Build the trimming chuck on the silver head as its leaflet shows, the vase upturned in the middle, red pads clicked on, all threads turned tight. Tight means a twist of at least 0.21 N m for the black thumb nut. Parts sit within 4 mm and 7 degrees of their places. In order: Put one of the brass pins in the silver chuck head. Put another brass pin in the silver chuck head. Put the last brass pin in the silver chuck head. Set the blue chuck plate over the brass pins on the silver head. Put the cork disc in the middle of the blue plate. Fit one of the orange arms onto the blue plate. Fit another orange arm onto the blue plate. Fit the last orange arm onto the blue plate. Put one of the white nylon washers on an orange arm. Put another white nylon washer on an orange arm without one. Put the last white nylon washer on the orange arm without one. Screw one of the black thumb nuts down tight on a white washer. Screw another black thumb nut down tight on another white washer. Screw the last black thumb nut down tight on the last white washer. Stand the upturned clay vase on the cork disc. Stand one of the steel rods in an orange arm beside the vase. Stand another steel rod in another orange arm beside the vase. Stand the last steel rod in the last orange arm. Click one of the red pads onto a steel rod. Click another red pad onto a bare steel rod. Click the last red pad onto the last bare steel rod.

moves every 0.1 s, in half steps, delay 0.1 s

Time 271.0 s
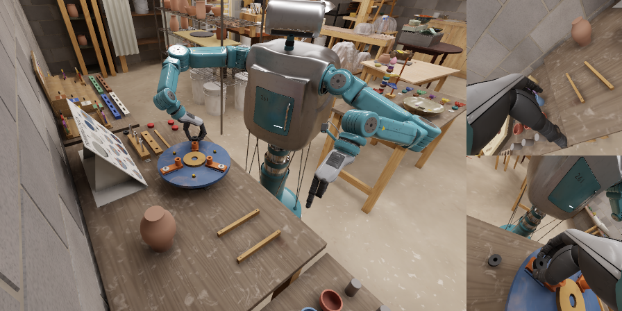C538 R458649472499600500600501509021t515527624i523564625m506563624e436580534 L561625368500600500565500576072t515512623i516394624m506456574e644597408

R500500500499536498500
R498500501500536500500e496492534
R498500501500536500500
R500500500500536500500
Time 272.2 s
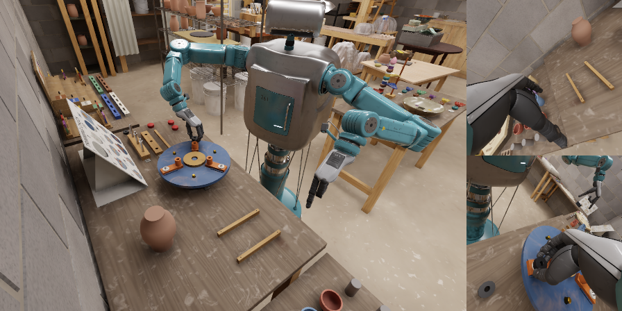C538 R458649472500600499576500435020t514528624i525563625m506563625e435578554 L561625368500600500565500576072t515512623i516394624m506456574e644596408

R500500503501536502500
R500500503500538500500
R500500503500538500500
R501500504500536500500
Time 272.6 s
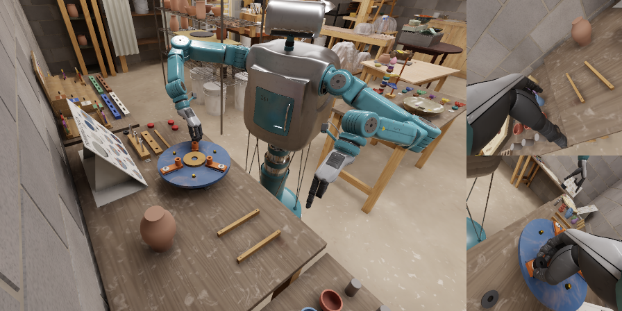C538 R458649472499600500555500417020t514528624i525563625m506563625e436575557 L561625368500600500565500576072t515512623i516394624m506456574e644597408

R501500504500536500500e504498518
R501500504500536500500e503510520
R500500503500536500500
R500500503503536500500
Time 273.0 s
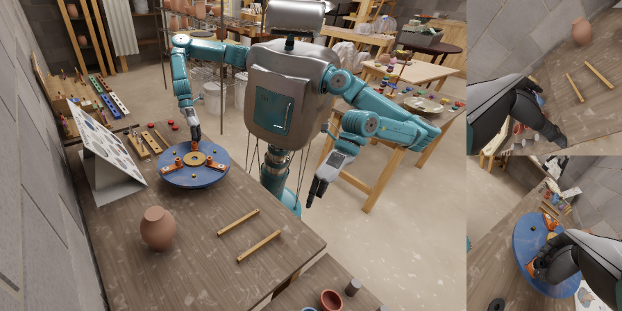C538 R458649472500600499532499405020t512528624i525563625m507564626e437575561 L561625368500600500565500576072t515512623i516394624m506456574e644596408

R500500503503530500500t509530488m498484492
R500502503503520500500
R500500503503514500500i496483493m499482491
R500500503503512500500
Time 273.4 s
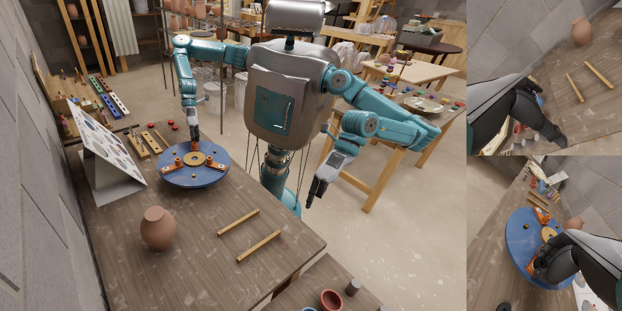C538 R458649472500600499514499401020t514528624i525563625m506564625e437576562 L561625368500600501565500576072t515512623i516394624m506456574e644596408

R502500503503512500500
R502500503500514500500
R502500503500522500500
R502500503503532500500
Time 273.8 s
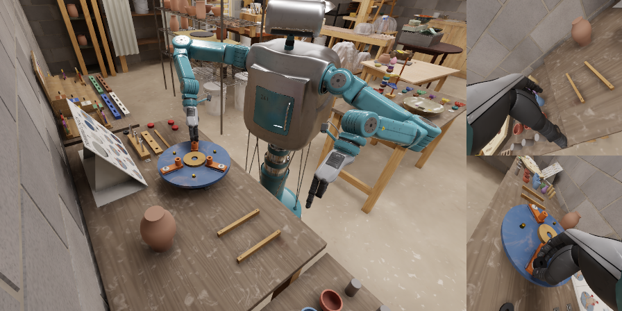C538 R458649472500600499504499400021t516528624i524564625m507563625e437577563 L561625368500600500565500576072t515512623i516394624m506456574e644596408

R504500505503536500500
R504500505500534500500
R502500503500522500500
hold
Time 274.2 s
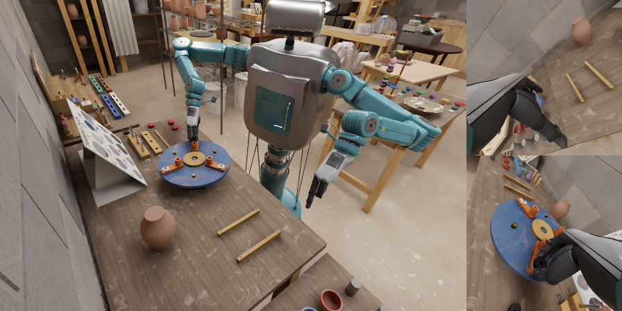C538 R458649472500600499480499402021t515528624i524564625m507564625e436579562 L561625368500600500565500576072t515512623i516394624m506456574e644596408

R502500503501502502500
hold
hold
R501500502500500500500
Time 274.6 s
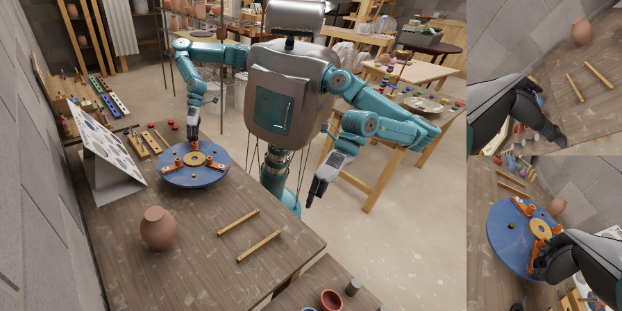C538 R458649472499600499478499402021t515528624i524564625m507563625e436579561 L561625368500600500565500576072t515512623i516394624m506456574e644596408

hold
hold
hold
R500500500500500500500
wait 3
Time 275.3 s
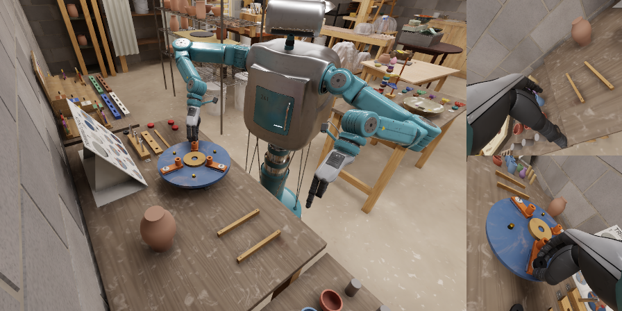C538 R458649472500600499479499402021t516528624i524564625m507563625e436579562 L561625368500600500565500576072t515512623i516394624m506456574e644596408

Rt505529489i497483494m498484492
R502500503501498502500t503515496i498492498m499492497
R502498503503494500500t500499500i500501500m501500500
R502492503503482500500m501501500
R504486502502466499500t500498500i500501500m500501500
R506488501502450499500t500498500i500501500m500501500e501472504
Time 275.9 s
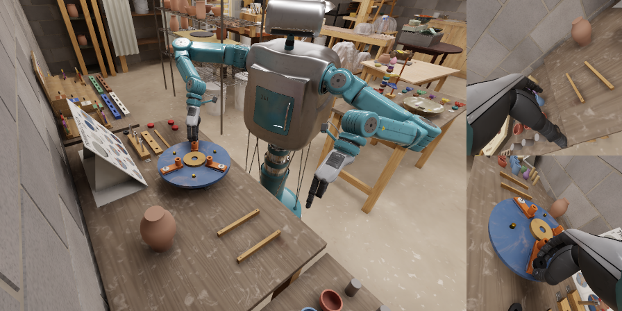C538 R458648472499600500488500401025t515526624i524567626m508566626e437578562 L561625368500600500565500576072t515512623i516394624m506456574e644596408

R504494502500438500500t500497500i500502500m500501499e501468494
R500498500500434500500t500496500i500505500m500504499
R497498500500434500500m499504499e497510487
R499498498500434500500m499505499e496534485
